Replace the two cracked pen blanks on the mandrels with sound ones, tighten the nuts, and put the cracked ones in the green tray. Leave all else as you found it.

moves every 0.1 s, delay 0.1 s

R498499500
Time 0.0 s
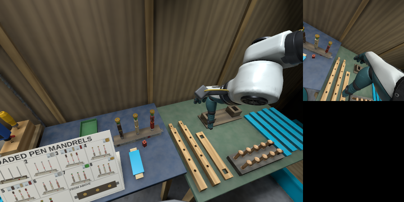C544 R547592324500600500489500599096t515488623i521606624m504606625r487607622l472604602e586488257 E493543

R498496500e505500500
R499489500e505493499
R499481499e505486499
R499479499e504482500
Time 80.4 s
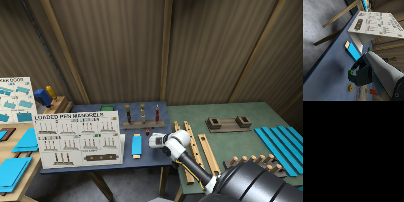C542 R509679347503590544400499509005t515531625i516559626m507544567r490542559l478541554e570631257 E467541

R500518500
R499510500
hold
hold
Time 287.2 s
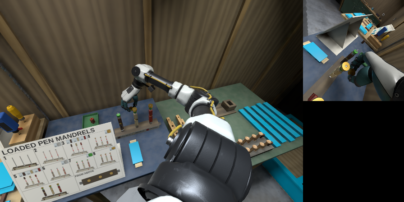C545 R475647375500600500410500456016t515531625i525561626m506563625r490543556l478542551e549594330 E442545

R531534527500520500500t504517495
R530534527500520500500
R529535526500520500500
R526536524501520500500
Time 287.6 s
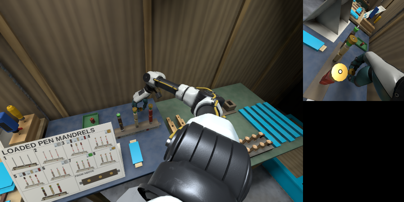C545 R487661386500600499402500482016t516530625i525561626m506562625r490543556l478542551e552594329 E442545

R523536520501519499500
R515536513501515499500
R508535507501511500500
R502528502501506500500
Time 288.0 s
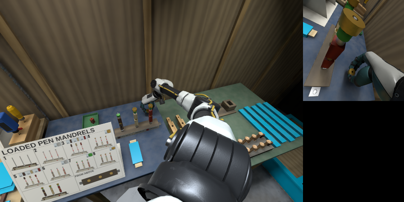C545 R497678395500600500400500509016t517531625i525561626m506562625r490543556l478542551e547602326 E442545

R500519499
R498509498
hold
Rt501517495
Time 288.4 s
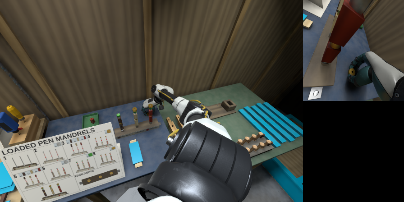C545 R497686396500600500401500513016t517531625i525561626m506562625r490543556l478542551e543605325 E442545

hold
hold
Rt501508498i499496499m500497499
Rt501500500i500501500m500499500
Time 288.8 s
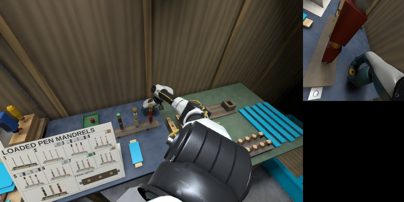C545 R497686396500600500401500513016t516531625i525561626m506562625r490543556l478542551e542605325 E442545

Rt501498500i500502500m500502500
Rt501496500i500504500m500504500
Rt500494500i500508500m500507500r500499502l500499501
Rt499495500i499506500r500499504l500500503
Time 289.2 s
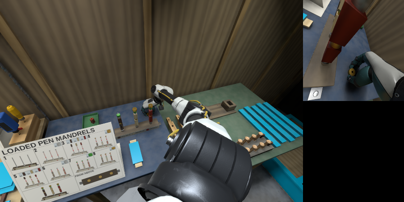C545 R497686396500600500401500513021t517528625i525564626m506565625r490543556l478542551e542605325 E442545

Rt499498500m500502500l500499503
Rr500499506l501498506
R500494498
R500488498r500499505l500500503
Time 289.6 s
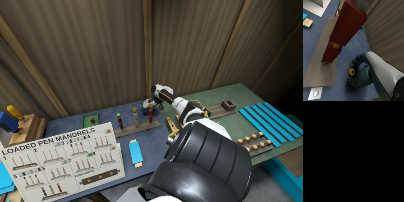C545 R497686396500600500401500513031t516524625i524570626m506569625r490541562l478540557e543605325 E442545

R500483499r500500502l500500502
R500481499t499501499r500500502
R500485498
R500491498
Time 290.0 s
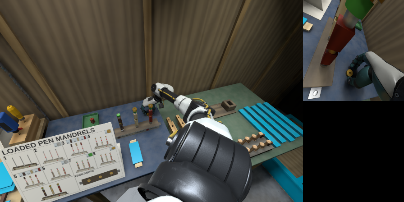C545 R497680396500600500401500513030t515524624i524570626m506569625r490540566l478539559e548602326 E442545

Rl501500500
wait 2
Rt500499501i500502500
Rt500491502i499510502m499491494
Rt500478502i496523501m499478478
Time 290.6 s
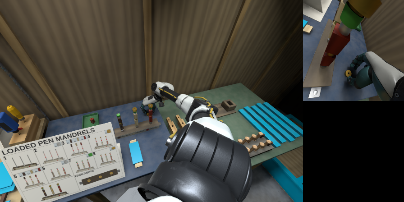C545 R497679396500600500401500513030t515524624i524570626m506569625r490540566l479539559e548602326 E442545

Rt500470499i493529498m499478463
Rt500473497i494524496m499486461
Rm500496477
Ri497505498m501499489
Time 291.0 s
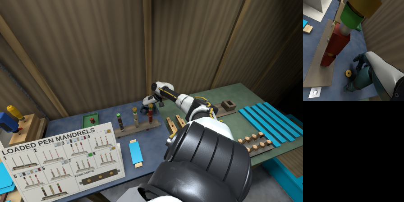C545 R497679396500600500401500513063t515494625i518601625m505544587r490540566l479539559e548602326 E442545

Rm501500495
hold
hold
R492490497499499500500t500515501i499483502
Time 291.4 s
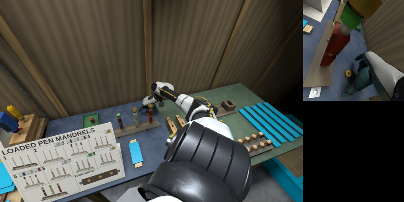C545 R497679396500600500401500513072t515488623i515606623m506544575r490540566l479539559e548602326 E442545

R483481494498497500500t500516501i500481502
R472469491497494500500t500514501i500484501
R465464487495492500500t500512500i500488500
R460459486495492500500t500514500i500488500
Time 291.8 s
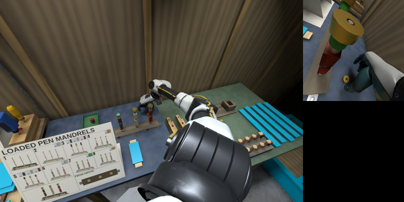C545 R491673394500600498400500509047t515503624i515587625m506544575r490540566l479539559e548601326 E442545

R460459485494492500500t500512500i500488500
R462458482494491500500t500511500i500489500
R464458478494491500500t500509500i500495500
R468459472495491499500t500499500
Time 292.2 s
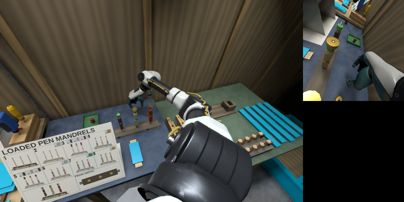C545 R476658388501600490400500497025t515518625i515572625m506544575r490540566l479539559e542600329 E442545

R472460467495491499500t501504499i501492499m500500498r500500499l500500499
R477461463494491499500t500501500i500497500m500500499l500499500
R480463460494491500500t501508499i501494499m500500499r500500498l500500499
R481468457494490499500t500501500i500501500m500500501r500500501l500500501
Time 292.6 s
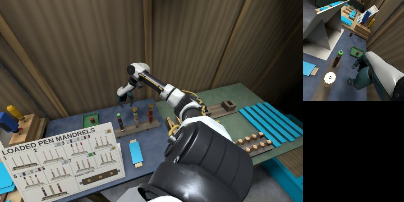C545 R465642376503599484401501485017t515523624i516566625m507544573r490540566l479539559e538600330 E442545

R482476457493489499500t500501500i500503500r500500501
R487497469494492499500i499504501
R493517484496495499500
R498525495
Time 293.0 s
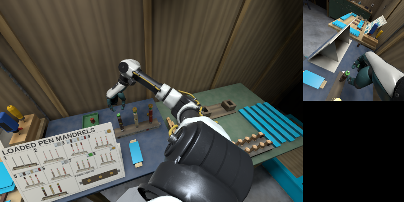C545 R458634361507597477404500472016t515525624i516568625m507544574r490540566l478539560e535602330 E442545

R500519499
R500510499
hold
R500499498
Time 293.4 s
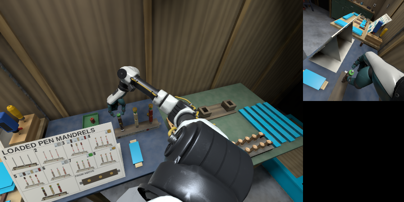C545 R458642360508596475405500470017t515525624i515569626m507544574r490540566l478539560e532606327 E442545

hold
hold
Rt500505500i500493499
hold
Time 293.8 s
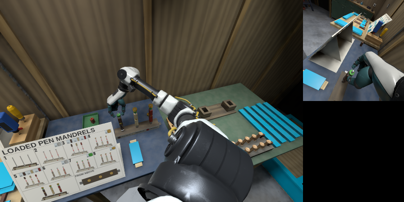C545 R458642360508597475405500470016t515525624i515569626m507544574r490540566l478539560e532606327 E442545

Ri500494500
Rt499504500i500496500
Ri500496500
Rt500504500i501495500
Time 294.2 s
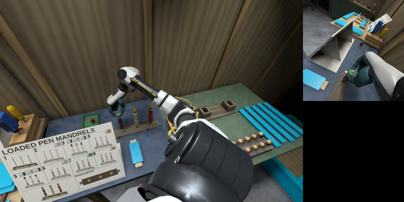C545 R458642360508597475405500470007t515530624i515562626m507544574r490540566l478539560e532606327 E442545

Rt501502499i501496499r500500499l501500499
Rt501505498i501494498m500500497r500500497l501500497
hold
Rt501508499i501494499m500500497r500500497l500500497
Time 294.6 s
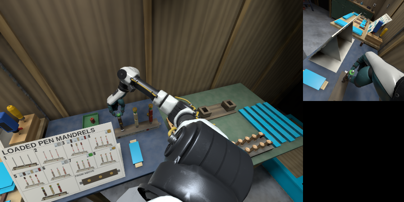C545 R458642360508597475405500470006t515531624i516560625m507544572r490540564l479539557e532606327 E442545

Rm500500497r500500497
Rm500500497l500501498
hold
R500497499t500506498m500500497r500501498l500501498
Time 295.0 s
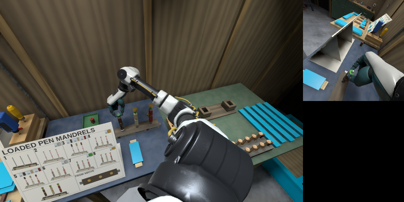C545 R458642360508597475405500470005t515532625i516560626m507544569r490540561l479540555e532606327 E442545

R500490499
R500482499
R500477499
R500477500500502500500
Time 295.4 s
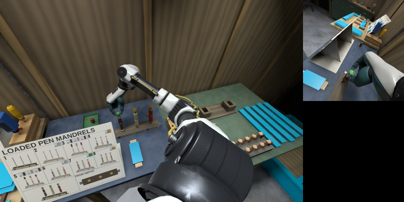C545 R458638360508597475405500470005t515532624i516560626m507544567r490541559l478541554e533605328 E442545

R499486506500508500500
R498498514500515501500t502506499i500493498r500501499
R497518522500519500500
R496534528500521500500
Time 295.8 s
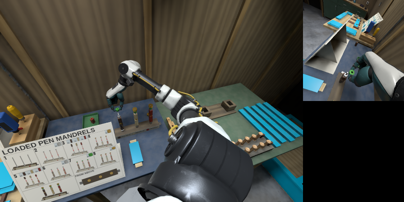C545 R457636366504597474401500487005t515531625i515560626m507544566r490542559l478541553e536602330 E442545

R494545530500521500500
R494548531501521500500
R494549531501521500500
R495550531501521500500
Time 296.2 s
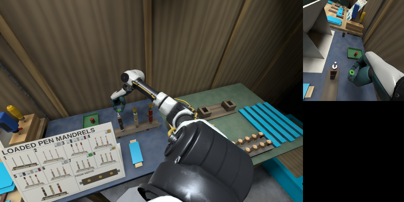C545 R455655378496596473401500515005t515531625i515560626m507544566r490542559l478541553e529609325 E442545

R495550529501520500500
R496551526501520500500
R497548518502517500500
R498543510502513500500
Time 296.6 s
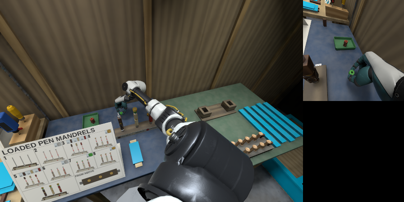C545 R453673388490596475408500538005t515531625i515560626m507544566r490542559l478541553e520611324 E442545

R499532503502507500500
R499522500501503500500
R500510498
hold
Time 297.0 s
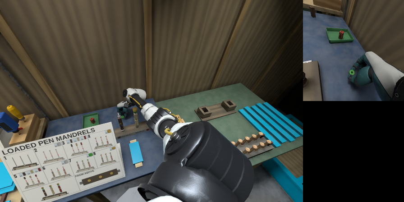C545 R453686390488596476411500546005t515531625i515560626m507544566r490542559l478541553e510611323 E442545

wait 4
R501498498
hold
R501497499
R501497499
hold
